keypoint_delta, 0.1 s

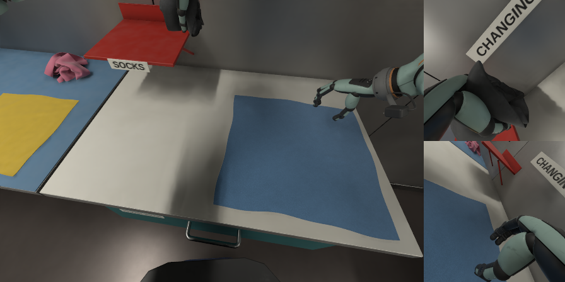R 310 333 346, -6 100 7, -59 -9 80, 46, tips 13 10 104, 18 68 105, 4 69 105. L -64 184 500, 1 98 19, -7 19 -98, 11, tips 12 -18 105, 21 -41 105, 5 -41 107. Base. Head -3 42. Camera 1287, 1 81 59, 100 -1 0

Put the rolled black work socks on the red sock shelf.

R500500501502501496497500503t500500500i500500500m500500500 L461493540499497513497501493t502480496i496510496m499508495 B500500500 E500500
